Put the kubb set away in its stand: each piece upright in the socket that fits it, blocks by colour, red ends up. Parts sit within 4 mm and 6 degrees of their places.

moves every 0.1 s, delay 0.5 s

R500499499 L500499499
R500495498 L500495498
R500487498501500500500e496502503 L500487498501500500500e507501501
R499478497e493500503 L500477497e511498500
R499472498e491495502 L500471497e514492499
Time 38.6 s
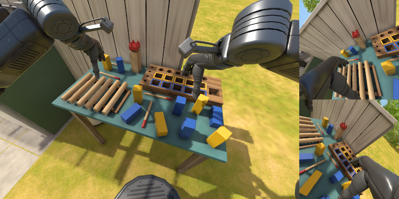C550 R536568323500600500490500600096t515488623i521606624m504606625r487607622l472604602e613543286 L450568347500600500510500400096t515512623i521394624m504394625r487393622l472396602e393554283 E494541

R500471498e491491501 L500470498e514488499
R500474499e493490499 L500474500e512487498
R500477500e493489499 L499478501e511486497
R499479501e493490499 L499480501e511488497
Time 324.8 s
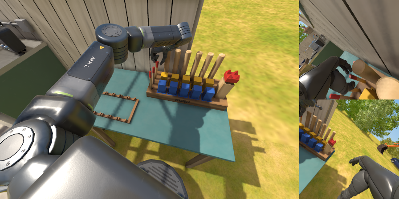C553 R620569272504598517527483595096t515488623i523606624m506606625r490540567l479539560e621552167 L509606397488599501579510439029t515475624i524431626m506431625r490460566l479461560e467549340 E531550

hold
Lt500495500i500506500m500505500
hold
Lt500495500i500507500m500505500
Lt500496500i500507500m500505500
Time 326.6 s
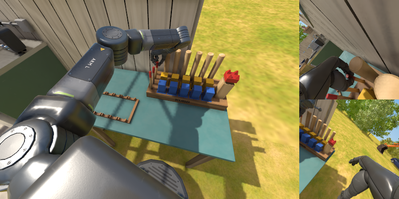C553 R620569272504598517527482595096t515488623i523606624m506606625r490540567l479539560e621552167 L508608397488599501579510439004t515464624i524448625m507442625r490460564l479461558e467549340 E531550

L498502499t500493498i500502500r500499497l500499498
L499502500
L499502500
L499503499t499493498r499499499l500499499
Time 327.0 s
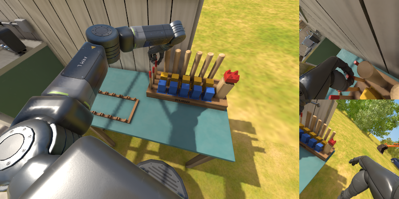C553 R620569272504598517527482595096t515488623i523606624m506606625r490540567l479539560e621552167 L506605396501600498580498440004t515465624i523448625m507442625r490460560l479461555e458548341 E531550

L499503499
L499502499501500501500
L500500499503500503500i500501499r500498499l500499499e506496500
L500499499503500504500
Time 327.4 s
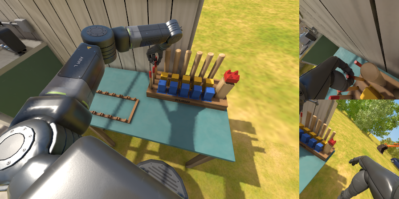C553 R620569272504598517527483595096t515488623i523606624m506606625r490540567l479539560e621552167 L506606396503600497579495439004t515465624i524448625m507442625r491460558l479460553e456548341 E531550

hold
hold
hold
Lt500492498i499501500m499505498
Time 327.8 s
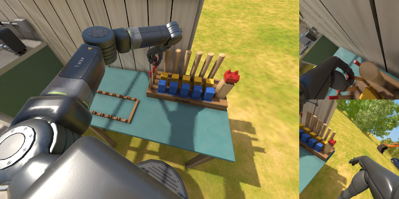C553 R620569272505598517527483595096t515488623i523606624m506606625r490540567l479539560e621552167 L506608396501600499579498439004t515465624i524448625m507442625r490458557l478459552e457548341 E531550

hold
Lt500496499i500501500m500503499
Lt500501500i500501500m501500500
Lt500502500i500499500m501499500
Lt500502500i500498500m500498500
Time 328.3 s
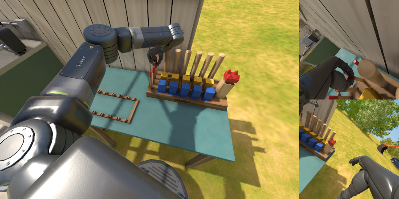C553 R620569272504598517527482595096t515488623i523606624m506606625r490540567l479539560e621552167 L506607396499600500579501439004t515464624i524448625m507442625r490457556l478458551e458548341 E531550

Lt500502500i500497500m500498500
Lt500503500i500497500m500497500
Lt500508500i500487500m500492500r500501502l501502502
Lt500506500m500493500r500503504l501503503
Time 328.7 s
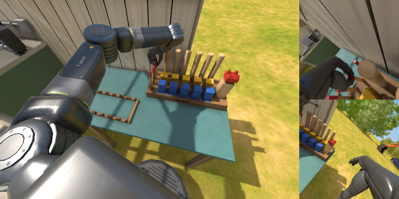C553 R620569272504598517527482595096t515488623i523606624m506606625r490540567l479539560e621552167 L506607396499600500579500439005t515465624i524448625m507441625r490457556l478458551e458548341 E531550

Li500490500r500502506l500502505
Lr500501504
Lt500501500
Lr500500502l501500502
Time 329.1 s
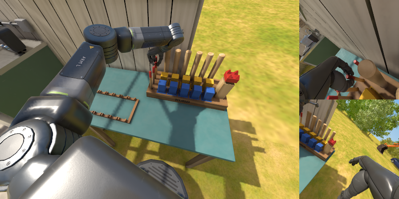C553 R620569272504598517527483595096t515488623i523606624m506606625r490540567l479539560e621552167 L506607396499600500579500439012t515468624i524445625m507438625r490457556l478458551e458548341 E531550

L499495499r500500502l501501502
L500489499r500500502l501500502
L501479499r500500502l500500502
L502470499r500500502
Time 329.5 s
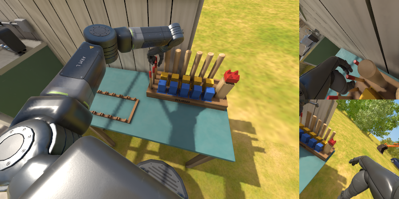C553 R620569272504598517527482595096t515488623i523606624m506606625r490540567l479539560e621552167 L506607396499600500579500439026t515474624i524433625m507432625r490460562l478461556e458548341 E531550

L502472499
L500484499
hold
hold
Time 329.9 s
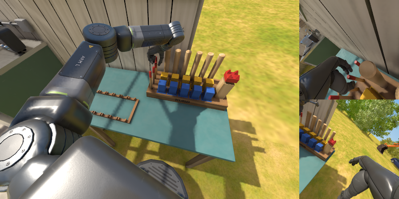C553 R620569272504598517527483595096t515488623i523606624m506606625r490540567l479539560e621552167 L506603396499600500579500439026t515474624i524433625m507432625r490460565l479461559e458546341 E531550

hold
hold
hold
L498499499
